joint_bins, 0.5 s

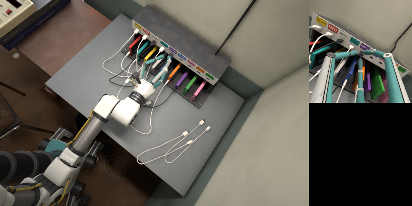R joints -8 0 14 107 5 -13 87, 608 -423 147, 97 -22 -7, -22 -97 0, 23, tips 0 -18 199, 16 9 200, -16 9 199. Torso joints 465. Base. Camera 180 -464 841, 32 3 -95, 33 -94 8

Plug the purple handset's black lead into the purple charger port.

127 129 128 126 129 130 128 0 128 134 126 120 123 125 136 123 125 128 128 128 128
